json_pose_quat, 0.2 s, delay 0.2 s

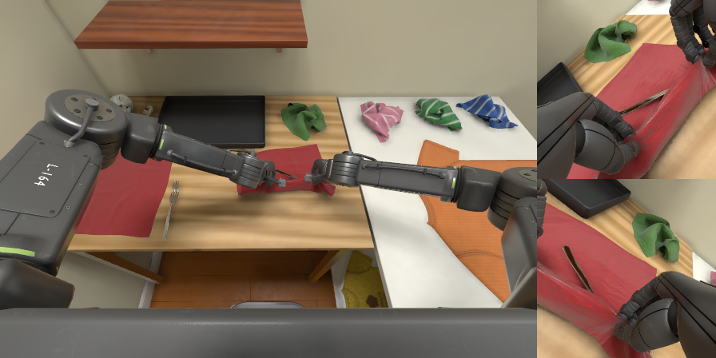R 506 -146 892, -7 12 -99, 100 0 -7, 0, tips 13 37 103, 18 47 105, 3 47 105, -10 42 101, -23 44 92. L 498 -6 892, -10 -13 -99, -97 21 7, 0, tips 14 -39 102, 19 -48 106, 4 -44 104, -10 -42 102, -23 -43 92. Base. Head 0 57. Camera 124 -1 1503, 54 0 -84, 0 -100 0
{"right": {"position": [0.506, -0.146, 0.892], "rotation": [0.067, -0.707, -0.703, -0.017], "gripper": 0.000, "thumb": [0.013, 0.037, 0.103], "index": [0.018, 0.047, 0.105], "middle": [0.003, 0.047, 0.105], "ring": [-0.010, 0.042, 0.101], "little": [-0.023, 0.044, 0.092]}, "left": {"position": [0.498, -0.006, 0.892], "rotation": [0.080, 0.627, -0.775, 0.017], "gripper": 0.000, "thumb": [0.014, -0.039, 0.102], "index": [0.019, -0.048, 0.106], "middle": [0.004, -0.044, 0.104], "ring": [-0.010, -0.042, 0.102], "little": [-0.023, -0.043, 0.092]}, "base": [0.000, 0.000, 0.000], "head": [-0.001, 0.999]}

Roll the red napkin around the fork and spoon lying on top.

{"right": {"position": [0.515, -0.145, 0.897], "rotation": [0.137, -0.705, -0.695, 0.042], "thumb": [0.015, 0.054, 0.095], "index": [0.017, 0.035, 0.101], "middle": [0.003, 0.042, 0.103], "ring": [-0.010, 0.041, 0.101], "little": [-0.023, 0.043, 0.092]}, "left": {"position": [0.508, -0.007, 0.897], "rotation": [0.151, 0.629, -0.762, -0.036], "thumb": [0.015, -0.052, 0.095], "index": [0.017, -0.034, 0.100], "middle": [0.004, -0.042, 0.102], "little": [-0.023, -0.044, 0.092]}}
